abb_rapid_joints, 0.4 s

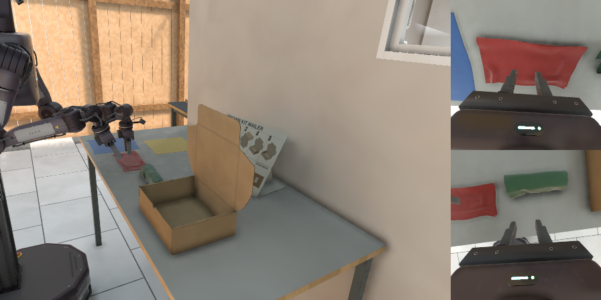R joints -23 -5 9 132 -23 -82 13, 407 -234 940, 43 0 -90, 0 -100 0, 40. L joints 17 -8 -25 79 -6 -96 33, 502 12 858, 3 0 -100, 2 -100 0, 39. Torso joints 820. Base. Camera 176 -1575 1461, 46 82 -34, 88 -47 6
T_ROB_R: MoveAbsJ [-22.8,-5.2,8.5,131.7,-22.7,-82.4,12.9], vmax, fine, tool0;
T_ROB_R: g_MoveTo 40.3;
T_ROB_L: MoveAbsJ [16.9,-7.5,-24.9,78.9,-6.5,-95.5,33.5], vmax, fine, tool0;
T_ROB_L: g_MoveTo 39.0;
Set_torso [819.8];
Set_base [0.0,0.0,0.0];

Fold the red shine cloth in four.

T_ROB_L: MoveAbsJ [16.9,-7.4,-25.1,77.8,-6.4,-94.4,33.5], vmax, fine, tool0;
T_ROB_L: g_MoveTo 39.6;
Set_base [0.0,-0.1,0.0];
